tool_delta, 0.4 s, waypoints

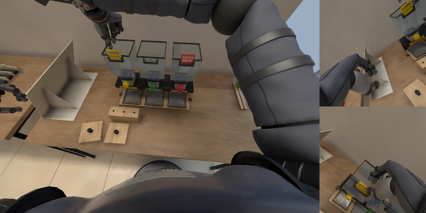R -186 254 440, -7 99 10, -4 -10 99, 15, tips 15 32 125, 24 62 125, 6 62 125, -10 40 66, -21 39 60. L -461 324 210, 0 97 26, -1 26 -97, 18, tips 15 -30 124, 23 -63 125, 6 -64 125, -10 -40 66, -21 -39 60. Base. Camera 1406, 0 85 52, 100 0 0

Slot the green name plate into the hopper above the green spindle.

R356519492498505537507t500496500i500503500m500503500r500500500l500500500 L500500500t500500500i500500500m500499500r500500500l500500499 B500500500
